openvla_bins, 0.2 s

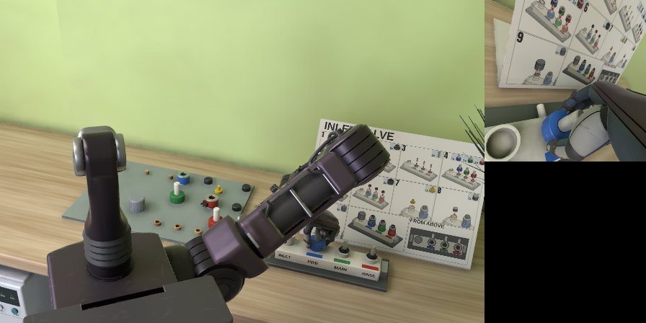R 179 189 1301, -5 85 52, 89 -20 41, 32, tips 13 16 104, 20 61 106, 4 60 105, -8 34 48, -18 34 43. Base. Camera 877, 5 -86 -51

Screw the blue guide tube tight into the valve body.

129 129 127 124 200 173 54 128 128 128 128 128 128 128 128 128 128 128 128 128 128 128 128 128 128
